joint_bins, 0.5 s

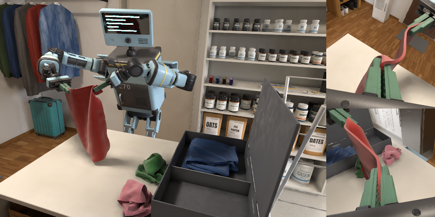R joints 137 44 -120 92 6 27 -85, 608 -97 1160, 35 90 -28, 93 -36 0, 3. L joints 116 39 -76 88 -69 49 -19, 613 71 1192, 36 -79 -50, -91 -42 1, 3. Torso joints 445. Base. Camera 1453 667 1467, -90 -28 -35, -31 95 4

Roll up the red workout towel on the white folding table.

135 118 118 115 123 134 140 0 121 121 134 111 138 134 105 0 128 128 128 128
